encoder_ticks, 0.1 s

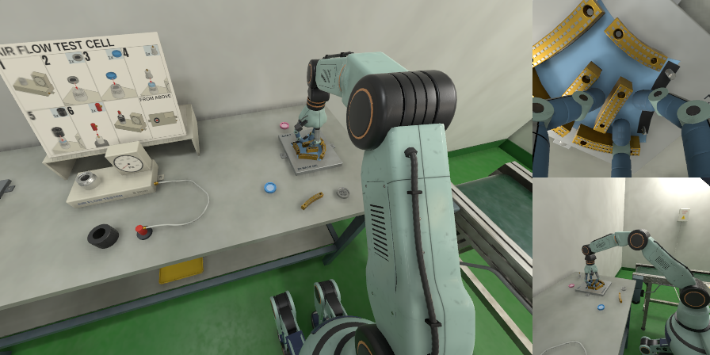R joints 10 34 67 2 68 -16, 585 -104 853, 0 -1 -100, 100 10 0, 28, tips 0 -26 145, 18 10 146, -18 10 147. Torso joints 122. Base. Head -14 52. Camera 63 192 1364, 60 -15 -79, -24 -97 0
2162,2433,2806,2069,2819,1864,28,0,-26,145,18,10,146,-18,10,147,122,0,0,2048,1889,2640

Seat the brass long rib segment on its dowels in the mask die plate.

2163,2429,2813,2069,2817,1863,32,0,-31,148,18,10,146,-18,10,146,122,0,0,2048,1887,2638
